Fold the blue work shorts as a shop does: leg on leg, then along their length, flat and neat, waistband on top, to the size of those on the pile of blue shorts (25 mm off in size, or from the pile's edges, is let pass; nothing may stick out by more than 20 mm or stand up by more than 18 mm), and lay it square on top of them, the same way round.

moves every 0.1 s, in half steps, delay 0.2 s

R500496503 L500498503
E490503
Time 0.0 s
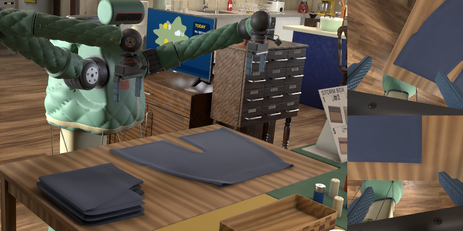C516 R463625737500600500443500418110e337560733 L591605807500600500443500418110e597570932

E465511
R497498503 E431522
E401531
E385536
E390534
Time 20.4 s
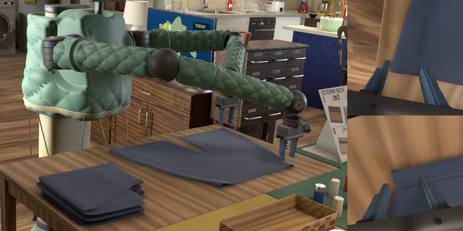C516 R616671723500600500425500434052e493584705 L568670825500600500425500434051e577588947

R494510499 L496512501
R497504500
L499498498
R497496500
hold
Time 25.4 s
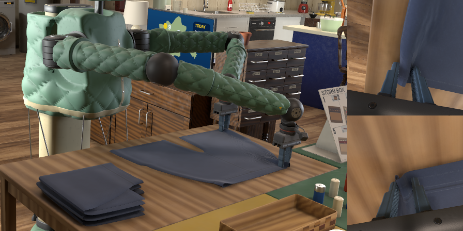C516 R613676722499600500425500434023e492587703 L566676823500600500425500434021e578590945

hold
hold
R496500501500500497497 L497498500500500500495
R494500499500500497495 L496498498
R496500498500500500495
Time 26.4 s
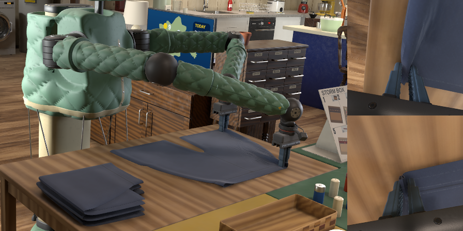C516 R613676721500600500425500434010e491587702 L565676823500600500425500434011e578590944

hold
L497500500500500500497
hold
hold
R496496498 L497490500
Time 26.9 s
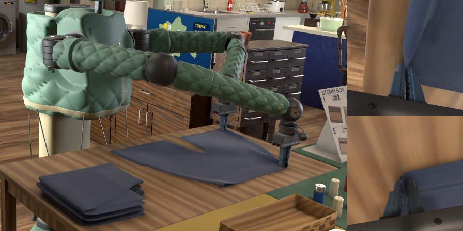C516 R613676721499600500425500434009e491587702 L565676823500600500425500434004e578590944

R496490498 L495480497
R495484497 L491470495502500499505
R493478498 L489464493e506482485
R491474495e505496509 L487458490
R489472493 L483454488
R487466490 L480448485
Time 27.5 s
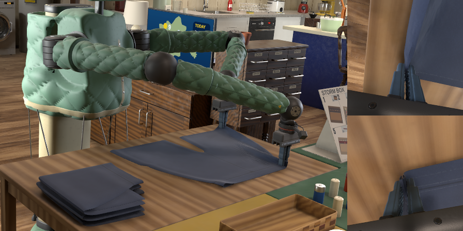C516 R612673721499600500424500434009e490584701 L564670821500600500425500434004e579586943

R484470490 L476448483
R485466487 L471440477
R482464486 L466438473
R479462483 L465438472
R479464483e493490495 L464440470e511474459
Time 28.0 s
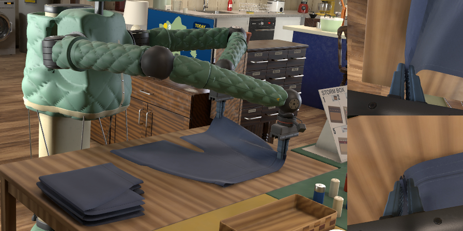C516 R609666718500600500425500434009e487580698 L559658817501600500425501434004e580582939

R479464483 L464440470e512470460
R478466482 L462444468e512470457
R476470483 L462446468
R478468482 L461446467
R477468480 L460450468
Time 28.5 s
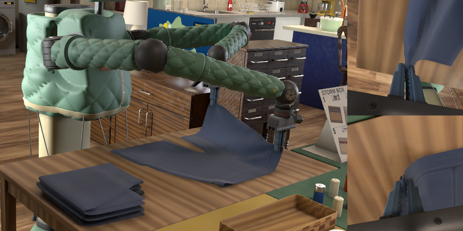C516 R604658714500600500425500434009e481574693 L550643809500600500425500434004e583573930

R475470481 L458450467
R475472481 L456450463e509470447
R474472480 L456452463e507470444
R474470480 L455452462e506470442
R473472478 L452454461e506472442
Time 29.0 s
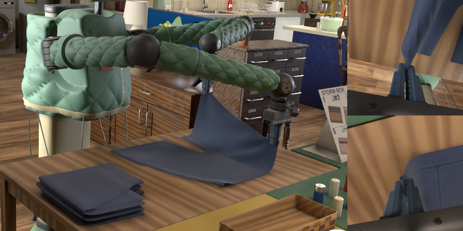C516 R599651709500600500425500434009e475570688 L540630800501600500425501434004e585565917

R473474478 L452456461e503474436
R473474478 L452456461e502474438
R473476478 L455462462e500476439
R474480480 L456468463e500480442
R475482481 L458472467e500486444
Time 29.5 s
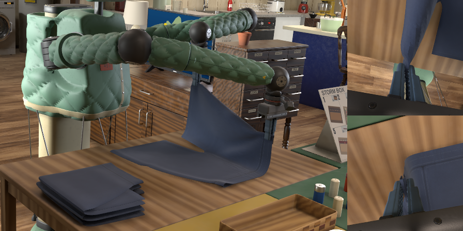C516 R592644703500600500425500434009e468566683 L528618790501600500425501434004e585555901

R479486483 L462476471e497488451
R482488486 L467480475e498492456
R483490488 L473484478e499494463
R487490490 L478488482
R489492493 L482490486
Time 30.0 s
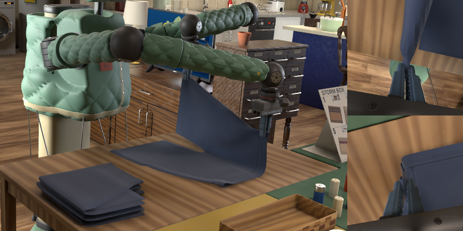C516 R586640698500600500425500434009e462563679 L518611781500600500425501434004e583548886

R493494498
L494496499
hold
hold
hold
